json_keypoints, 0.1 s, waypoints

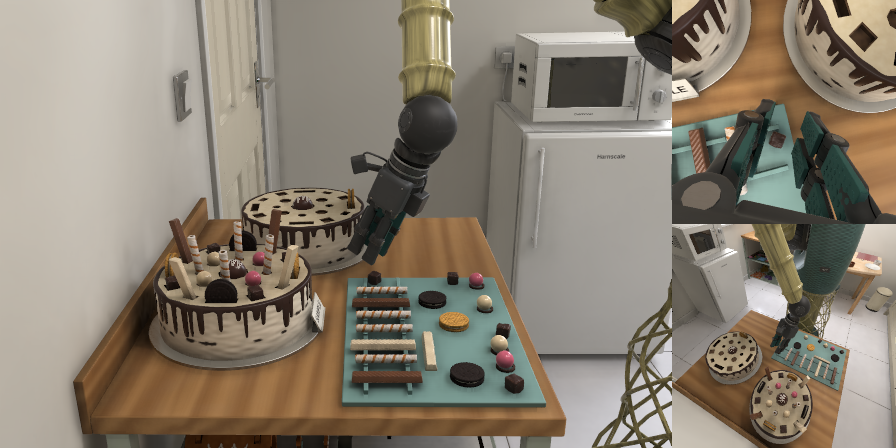R 657 -201 78, 29 -31 -91, -73 -68 0, 30. Base. Camera 1003 798 512, -26 -90 -35, -96 28 -2
{"arm": {"points": [622.8, -164.7, 186.9, 675.9, -184.3, 78.1, 639.1, -218.6, 77.9]}, "base": [0.0, 0.0, 0.000]}

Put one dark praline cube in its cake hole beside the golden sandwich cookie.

{"arm": {"points": [625.7, -167.4, 155.9, 676.4, -188.6, 47.0, 644.3, -218.6, 46.8]}, "base": [0.7, 0.0, 0.000]}
